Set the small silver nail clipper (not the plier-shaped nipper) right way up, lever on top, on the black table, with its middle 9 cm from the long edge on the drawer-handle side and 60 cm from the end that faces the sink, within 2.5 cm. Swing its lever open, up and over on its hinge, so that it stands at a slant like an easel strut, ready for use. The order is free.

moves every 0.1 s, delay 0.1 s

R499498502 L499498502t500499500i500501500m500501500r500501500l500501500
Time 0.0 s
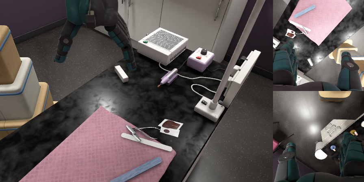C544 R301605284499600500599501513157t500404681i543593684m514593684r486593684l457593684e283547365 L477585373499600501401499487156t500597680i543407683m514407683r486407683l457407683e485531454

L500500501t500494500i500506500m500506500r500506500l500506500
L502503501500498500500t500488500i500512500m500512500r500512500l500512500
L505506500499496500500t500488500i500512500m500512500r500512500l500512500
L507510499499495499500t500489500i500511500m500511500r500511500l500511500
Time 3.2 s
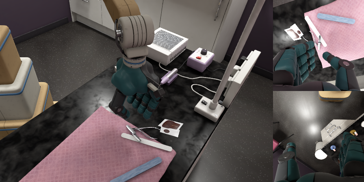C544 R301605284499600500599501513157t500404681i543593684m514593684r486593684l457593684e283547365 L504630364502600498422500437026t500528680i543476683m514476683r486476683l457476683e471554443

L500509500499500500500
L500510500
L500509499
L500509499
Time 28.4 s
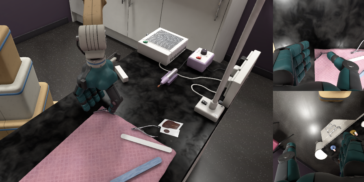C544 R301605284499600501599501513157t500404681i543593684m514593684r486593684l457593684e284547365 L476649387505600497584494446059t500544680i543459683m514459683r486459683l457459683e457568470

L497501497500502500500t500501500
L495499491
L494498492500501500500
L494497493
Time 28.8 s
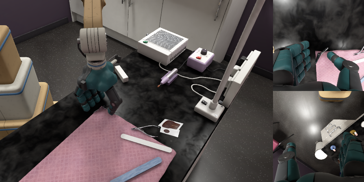C544 R301605284499600500599501513157t500404681i543593684m514593684r486593684l457593684e284547365 L475651386504600497583495444060t500544680i543459683m514459683r486459683l457459683e456570468

L493498494500501500500
L493498495500502499500
L493498496
L493498496499501500500
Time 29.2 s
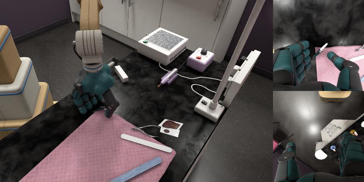C544 R301605284499600500599501513157t500404681i543593684m514593684r486593684l457593684e284547365 L473651384505600497581494442060t500544680i543459683m514459683r486459683l457459683e454571466

L493497497t500498500i500502500m500502500r500502500l500502500
L497493498500501500500t500497500i500501500m500501500r500501500l500501500
L499490500500502500500t500498500i500502500m500502500r500502500l500502500
L496490500i500501500m500501500r500501500l500501500
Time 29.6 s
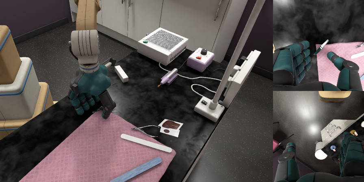C544 R301605284499600500599501513157t500404681i543593684m514593684r486593684l457593684e284547365 L471649382505600497580494441058t500543680i543460684m514460684r486460684l457460684e454571466

L491493500501501501500t500496499i500502500m500502500r500502500l500502500
L486495499502501502500t500495500i500505500m500505500r500505500l500505500
L485497499502501502500t500495500
L490499500t500499500i500501500m500501500r500501500l500501500
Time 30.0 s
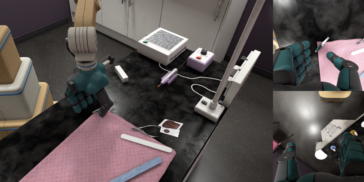C544 R301605284499600500599501513157t500404681i543593684m514593684r486593684l457593684e284547365 L468647382503600498579496439054t500541680i543461684m514461684r486461684l457461684e453572465

L496499501t500495500i500502500m500502500r500502500l500502500
L499498501t500499500i500501500m500501500r500501500l500501500
Lt500495500i500502500m500502500r500502500l500502500
L500498501500499500500t500499500i500501500m500501500r500501500l500501500
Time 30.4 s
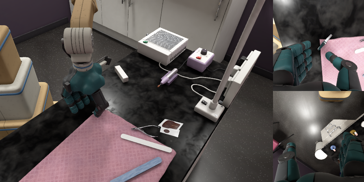C544 R301605284499600500599501513157t500404681i543593684m514593684r486593684l457593684e284547365 L466647381502600499579498439047t500538680i543465684m514465684r486465684l457465684e452573464

L500499500500494501500
L501499500500488501500t500501500
L502499500501485501500
L502499500501484502500
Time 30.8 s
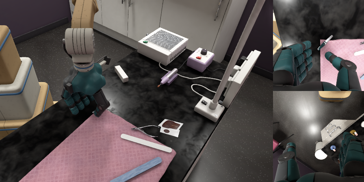C544 R301605284499600500599501513157t500404681i543593684m514593684r486593684l457593684e284547365 L466648381501600499584499446045t500536680i543465683m514465683r486465683l457465683e452573464

L502498499500484502500
L503499499500483501500
L502499500501483501500
L502500501501484502500
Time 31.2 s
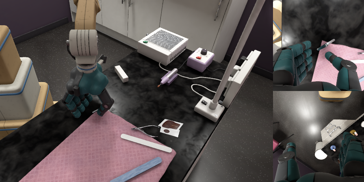C544 R301605284499600500599501513157t500404681i543593684m514593684r486593684l457593684e284547365 L468648380499600500596501472046t500537680i543465683m514465683r486465683l457465683e454572462

L502501502500485502500
L502502503500486502500
L500500504500489501500
L499499505500494500500
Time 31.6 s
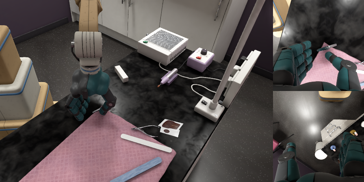C544 R301605284499600500599501513157t500404681i543593684m514593684r486593684l457593684e284547365 L469649381495600501600505494046t500537680i543465683m514465683r486465683l457465683e455571462

L498498506500497500500
L498498506499498499500
L498498505499498499500
L498498505500498499500
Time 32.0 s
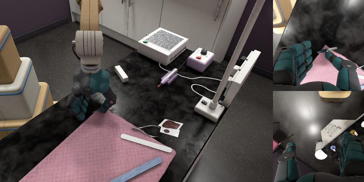C544 R301605284499600501599501513157t500404681i543593684m514593684r486593684l457593684e284547365 L468649383496600500600504499046t500537680i543465683m514465683r486465683l457465683e455571464

L499498505500498499500
L498497505500498499500
L499494502500498498500
L500491498500499497500t500503500i500498500m500498500r500498500l500498500
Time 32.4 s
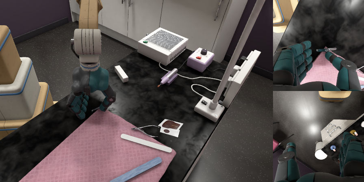C544 R301605284499600501599501513157t500404681i543593684m514593684r486593684l457593684e284547365 L468649385497600500600503502046t500537680i543465683m514465683r486465683l457465683e455571466

L502491497500500497500t500509500i500492500m500492500r500492500l500492500
L504492499500500498500t500514500i500486500m500486500r500486500l500486500
L507495503500499499500t500518500i500483500m500483500r500483500l500483500
L509497507
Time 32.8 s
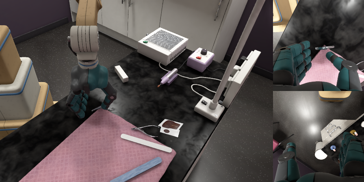C544 R301605284499600500599501513157t500404681i543593684m514593684r486593684l457593684e284547365 L469646384501600500600499503062t500545680i543456684m514456684r486456684l457456684e456570466

L510498509500499500500
L510498508500499500500
L509498507500499500500
L508498507500499500500
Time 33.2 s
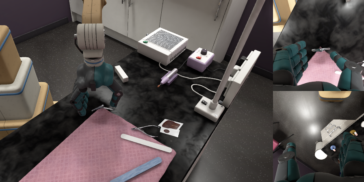C544 R301605284499600500599501513157t500404681i543593684m514593684r486593684l457593684e284547365 L474646387501600500600499504083t500555680i543447684m514447684r486447684l457447684e459567468

hold
hold
L499498501
hold
L498498500
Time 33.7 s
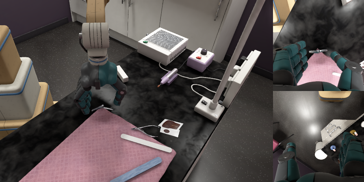C544 R301605284499600500599501513157t500404681i543593684m514593684r486593684l457593684e284547365 L476646388501600500600499505083t500556680i543447684m514447684r486447684l457447684e460566469

L492499496
L485499491
L479501489
L476503490
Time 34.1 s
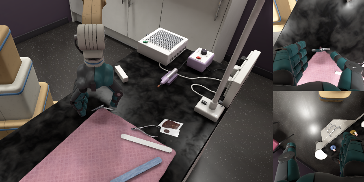C544 R301605284499600500599501513157t500404681i543593684m514593684r486593684l457593684e284547365 L471647385501600500600499505083t500556680i543447684m514447684r486447684l457447684e456570466

L478505492500500501500
L482505496500500502500
L489504500500500502500
L494502502500500502500
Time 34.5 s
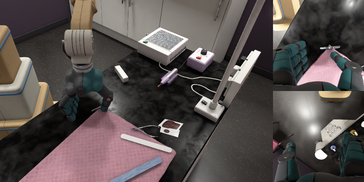C544 R301605284499600500599501513157t500404681i543593684m514593684r486593684l457593684e284547365 L463649382499600500600501505083t500556680i543447684m514447684r486447684l457447684e450574464

L497500505
L498498506
L498498507
L498498507
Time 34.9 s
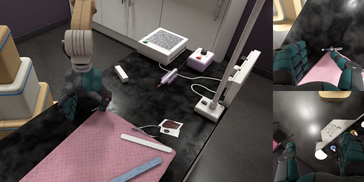C544 R301605284499600501599501513157t500404681i543593684m514593684r486593684l457593684e284547365 L462650384498600500600502505083t500556680i543447684m514447684r486447684l457447684e450574465

L498498506
L499498506
L499498507
L498498507
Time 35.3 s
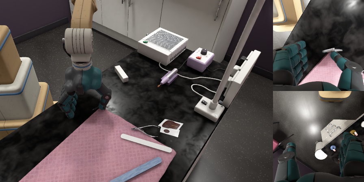C544 R301605284499600501599501513157t500404681i543593684m514593684r486593684l457593684e284547365 L462650386498600500600502505083t500556680i543447684m514447684r486447684l457447684e451573468

L498498505
L498498504500500499500
L500494502500500498500
L502491501500500498500
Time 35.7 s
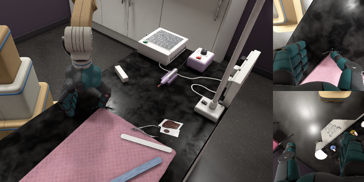C544 R301605284499600500599501513157t500404681i543593684m514593684r486593684l457593684e284547365 L462649388499600500600501505083t500556680i543447684m514447684r486447684l457447684e451573470

L509491503500501498500
L516494506500502499500
L521496509500502500500
L522497510500502500500
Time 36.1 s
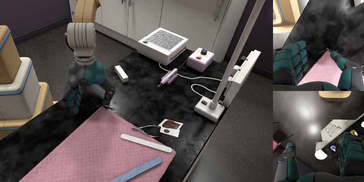C544 R301605284499600500599501513157t500404681i543593684m514593684r486593684l457593684e284547365 L468647390501600500600499503084t500556680i543447684m514447684r486447684l457447684e455569471

L519498508500502500500
L515499506500502500500
L508500504
L502499502
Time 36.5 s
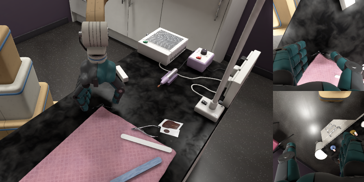C544 R301605284499600500599501513157t500404681i543593684m514593684r486593684l457593684e284547365 L475647392500600500600500500084t500556680i543447684m514447684r486447684l457447684e460566473

hold
hold
L499501499499501499500t500498500i500501500m500501500r500501500l500501500
L498505496t500495500i500502500m500502500r500502500l500502500
L498507495499501500500t500499500i500501500m500501500r500501500l500501500
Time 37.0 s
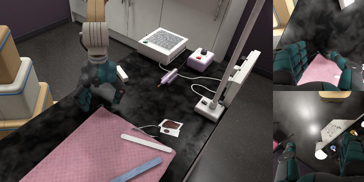C544 R301605284499600500599501513157t500404681i543593684m514593684r486593684l457593684e284547365 L475649392501600500600499500082t500555680i543447684m514447684r486447684l457447684e459567472

L499507496t500496500i500502500m500502500r500502500l500502500
L499505498500501500500t500499500i500502500m500502500r500502500l500502500
L499503500t500497500i500501500m500501500r500501500l500501500
L499501501t500494500i500502500m500502500r500502500l500502500
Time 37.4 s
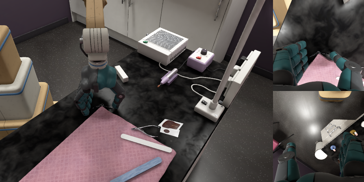C544 R301605284499600500599501513157t500404681i543593684m514593684r486593684l457593684e284547365 L475652390500600500600500498079t500553680i543449684m514449684r486449684l457449684e457568470

Lt500496500i500505500m500505500r500505500l500505500
L499498501500501500500t500498500i500502500m500502500r500502500l500502500
L499498501t500498500i500502500m500502500r500502500l500502500
L499498501t500499500
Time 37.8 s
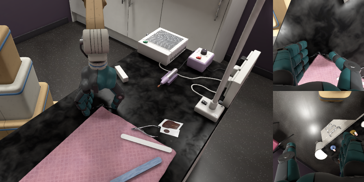C544 R301605284499600500599501513157t500404681i543593684m514593684r486593684l457593684e284547365 L475652390500600500600500497073t500550680i543452684m514452684r486452684l457452684e457569470

L498498501500501500500t500496500i500502500m500502500r500502500l500502500
L497498501t500498500
L497498501t500495500i500505500m500505500r500505500l500505500
L497498501i500505500m500505500r500505500l500505500
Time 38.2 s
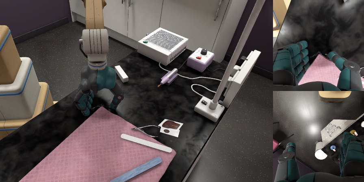C544 R301605284499600500599501513157t500404681i543593684m514593684r486593684l457593684e284547365 L474652390500600500600500496069t500548680i543453684m514453684r486453684l457453684e457569470

Lt500495500i500505500m500505500r500505500l500505500
L498498501500501500500t500499500i500501500m500501500r500501500l500501500
L497498501t500496500i500501500m500501500r500501500l500501500
Lt500496500i500501500m500501500r500501500l500501500
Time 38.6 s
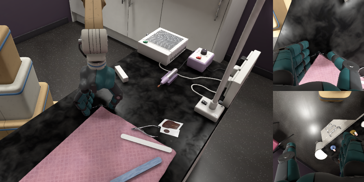C544 R301605284499600500599501513157t500404681i543593684m514593684r486593684l457593684e284547365 L473652390500600500600500496062t500545680i543457684m514457684r486457684l457457684e456569470

L497499501t500494499i500502499m500502499r500502499l500502499
L497499501500501500500i500503499m500503499r500503499l500503499
Li500503500m500503500r500503500l500503500
L498498501t500496499
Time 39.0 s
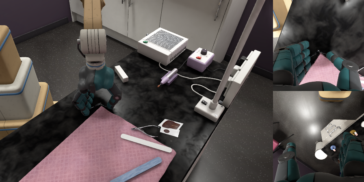C544 R301605284499600500599501513157t500404681i543593684m514593684r486593684l457593684e284547365 L473652390500600500600500495056t500541680i543459683m514459683r486459683l457459683e456569470

Lt500497500i500502500m500502500r500502500l500502500
Lt500497500i500502500m500502500r500502500l500502500
Lt500497500i500502500m500502500r500502500l500502500
Lt500497500i500502500m500502500r500502500l500502500
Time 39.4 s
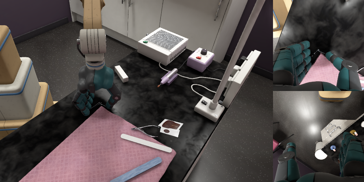C544 R301605284499600500599501513157t500404681i543593684m514593684r486593684l457593684e284547365 L472652390500600500600500495052t500539680i543461683m514461683r486461683l457461683e456569470

Li500502500m500502500r500502500l500502500
Lt500497500i500502500m500502500r500502500l500502500
Li500502500m500502500r500502500l500502500
Lt500497500i500502500m500502500r500502500l500502500
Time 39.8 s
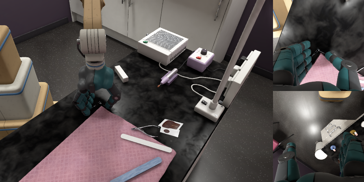C544 R301605284499600500599501513157t500404681i543593684m514593684r486593684l457593684e284547365 L472652390500600500600500495048t500537680i543463683m514463683r486463683l457463683e456569470

Li500502500m500502500r500502500l500502500
Li500502500m500502500r500502500l500502500
Li500502500m500502500r500502500l500502500
hold
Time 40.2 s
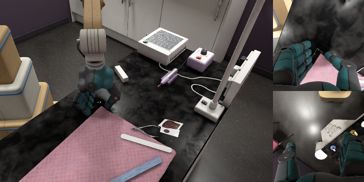C544 R301605284499600500599501513157t500404681i543593684m514593684r486593684l457593684e284547365 L472652390500600500600500495043t500535680i543465683m514465683r486465683l457465683e456569470

hold
Lt500503500i500499500m500499500r500499500l500499500
Lt500501500i500501500m500501500r500501500l500501500
hold
L498498503i500501500m500501500r500501500l500501500
L496498505500501500500t500501500i500499500m500499500r500499500l500499500
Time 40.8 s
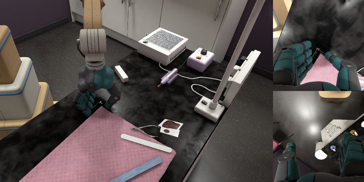C544 R301605284499600500599501513157t500404681i543593684m514593684r486593684l457593684e284547365 L472652390500600500600500495043t500536680i543466683m514466683r486466683l457466683e456569470

L496498506t500498500i500501500m500501500r500501500l500501500
L496498506t500495500i500502500m500502500r500502500l500502500
L496498506t500493499i500503500m500503500r500503500l500503500
L495499506499501500500t500498501i500504500m500504500r500504500l500504500
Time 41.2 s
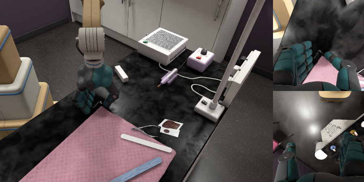C544 R301605284499600500599501513157t500404681i543593684m514593684r486593684l457593684e284547365 L471652393500600500600500494039t500533679i543468683m514468683r486468683l457468683e455569473

L495499505i500501500m500501500r500501500l500501500
L495498505t500497500i500502500m500502500r500502500l500502500
L495498504t500493499i500503500m500503500r500503500l500503500
L495498504t500494499i500502500m500502500r500502500l500502500
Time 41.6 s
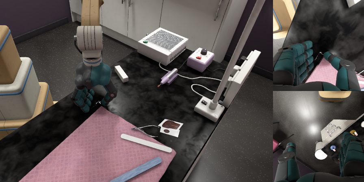C544 R301605284499600500599501513157t500404681i543593684m514593684r486593684l457593684e284547365 L469652394500600499600500493034t500531680i543470683m514470683r486470683l457470683e454569475

L495498503500501501500t500493498i500503499m500503499r500503499l500503499
L496499502501502501500t500501501i500502501m500502501r500502501l500502501
Lt500499500i500501500m500501500r500501500l500501500
L498498501t500497500i500501500m500501500r500501500l500501500
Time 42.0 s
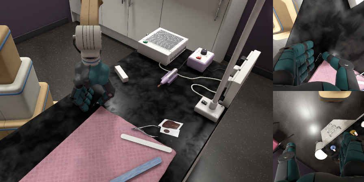C544 R301605284499600500599501513157t500404681i543593684m514593684r486593684l457593684e284547365 L468652395499600500600501491028t500527679i543473683m514473683r486473683l457473683e454570475

Lt500503501i500501500m500501500r500501500l500501500
Lt500503501
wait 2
L500496502
L500493502500500501500
